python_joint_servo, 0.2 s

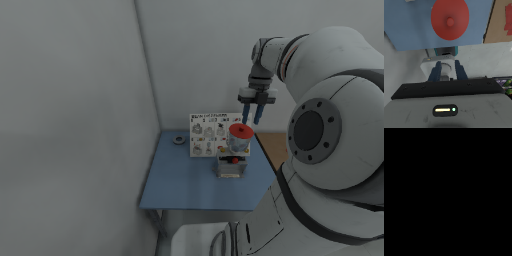R joints 15 -3 98 -2 96 -11, 393 -95 443, -19 2 -98, -7 -100 0, 33. Torso joints 465. Base. Camera 9 146 728, 78 -4 -63, -5 -100 0
arm.servo_j([0.256, -0.053, 1.710, -0.034, 1.676, -0.189])
arm.gripper.move(0.033)
torso.move(0.465)
base.move(0.000, 0.000, 0.000)

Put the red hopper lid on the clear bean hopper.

finish()
